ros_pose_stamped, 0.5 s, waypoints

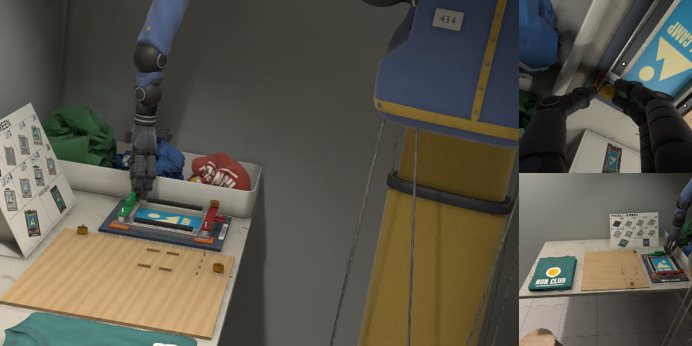R 89 -819 73, 0 0 -100, 69 73 0, 24, tips 0 -24 176, 15 23 178, -15 23 178. Camera 2032 233 803, -90 -33 -28, -38 92 15
pose: {position: {x: 0.0886, y: -0.8186, z: 0.0733}, orientation: {x: -0.370, y: -0.929, z: -0.001, w: 0.001}}
gripper: {position: 0.0245}
thumb: {thumb_x: 0.0000, thumb_y: -0.0242, thumb_z: 0.1762}
index: {index_x: 0.0152, index_y: 0.0230, index_z: 0.1780}
middle: {middle_x: -0.0152, middle_y: 0.0226, middle_z: 0.1781}

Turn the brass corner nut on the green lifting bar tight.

pose: {position: {x: 0.0907, y: -0.8193, z: 0.0736}, orientation: {x: 0.120, y: -0.993, z: 0.000, w: 0.002}}
gripper: {position: 0.0249}
thumb: {thumb_x: 0.0000, thumb_y: -0.0242, thumb_z: 0.1772}
index: {index_x: 0.0152, index_y: 0.0233, index_z: 0.1789}
middle: {middle_x: -0.0152, middle_y: 0.0213, middle_z: 0.1781}
